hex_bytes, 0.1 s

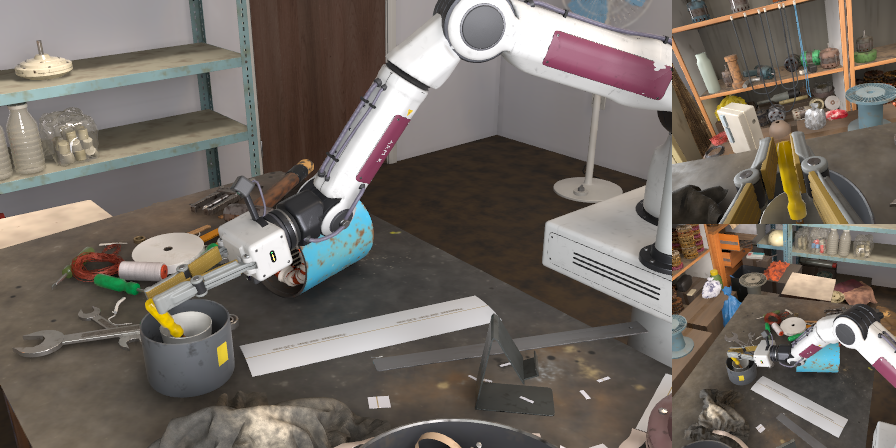R -250 476 873, -79 21 -58, -59 0 81, 16. Camera 610, -1 40 92, 100 4 0

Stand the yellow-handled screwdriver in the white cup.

7FB803807800800800FFF
